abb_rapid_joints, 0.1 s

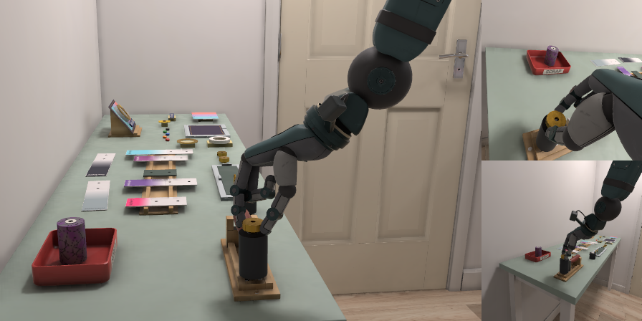R joints 35 30 128 -21 34, 500 -266 895, 34 18 -92, 48 -88 0, 10, tips 14 30 124, 18 66 126, 6 45 63. Torso joints 638. Base. Camera 784 318 1147, -40 -88 -26, -91 41 1
MoveAbsJ [34.6,30.1,128.0,-20.6,34.3], vmax, fine, tool0;
g_MoveTo 10.1;
Set_thumb [13.7,30.1,123.8];
Set_index [17.5,65.7,125.5];
Set_middle [6.2,44.8,63.1];
Set_torso [638.5];
Set_base [0.0,0.0,0.0];

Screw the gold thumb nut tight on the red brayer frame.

MoveAbsJ [34.8,30.1,128.0,-20.6,34.5], vmax, fine, tool0;
g_MoveTo 14.4;
Set_thumb [12.7,26.1,123.8];
Set_index [17.5,69.7,125.5];
Set_middle [6.3,44.9,63.1];
Set_base [0.1,0.0,0.0];
